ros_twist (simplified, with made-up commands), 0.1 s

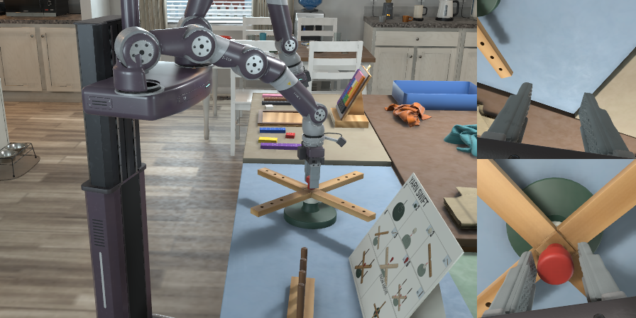R 472 146 127, 1 -1 -100, 45 -89 1, 48. L 387 379 309, 27 16 -95, -50 87 0, 54. Base. Camera 784 -1507 808, -30 89 -34, 95 32 0

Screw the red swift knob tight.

right_twist: {linear: {x: 0.002, y: 0.000, z: 0.003}, angular: {x: 0.00, y: 0.00, z: 0.00}}
right_gripper: {position: 0.048}
left_twist: {linear: {x: 0.000, y: 0.000, z: 0.000}, angular: {x: 0.00, y: 0.00, z: 0.00}}
left_gripper: {position: 0.054}
cmd_vel: {linear: {x: 0.000, y: 0.000}, angular: {z: 0.00}}
